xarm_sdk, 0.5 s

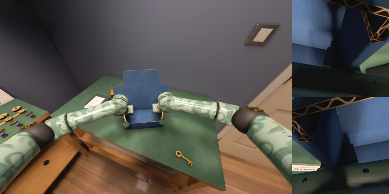R 575 -100 24, 43 4 -90, -7 100 1, 16. L 560 118 24, 42 2 -91, -7 100 -1, 16. Base. Camera 161 -2 542, 74 -2 -67, -2 -100 0
right.set_servo_cartesian([574.5, -99.7, 23.8, 179.4, 25.3, -176.2])
right.set_gripper_position(125)
left.set_servo_cartesian([560.2, 118.2, 24.1, -179.2, 24.9, -175.8])
left.set_gripper_position(124)
base.move(0.0, 0.0, 0.0)

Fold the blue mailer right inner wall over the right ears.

right.set_servo_cartesian([577.7, -101.8, 11.3, 180.0, 26.2, -176.3])
right.set_gripper_position(126)
left.set_servo_cartesian([560.6, 118.6, 15.3, -178.9, 25.7, -176.0])
left.set_gripper_position(120)
base.move(0.1, -0.1, 0.0)
